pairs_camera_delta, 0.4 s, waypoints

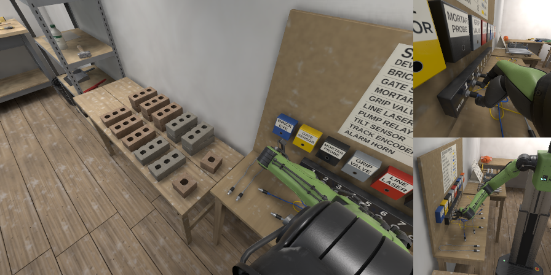R 406 163 770, 52 33 78, 70 36 -62, 15, tips 15 26 125, 15 68 126, 7 43 71, -10 40 66. Base. Head -34 46. Camera 1624, 0 -70 -72

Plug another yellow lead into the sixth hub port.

position x=-5 y=-3 z=-25 rotation rx=-7.8 ry=-8.5 rz=-10.5 thumb thumb_x=+0 thumb_y=+0 thumb_z=+0 index index_x=+0 index_y=+0 index_z=+0 middle middle_x=+0 middle_y=+0 middle_z=+3 ring ring_x=+0 ring_y=+0 ring_z=+0 | base forward=+0 left=+0 turn_left=+0.0 | head pan=+0.2 tilt=-0.1
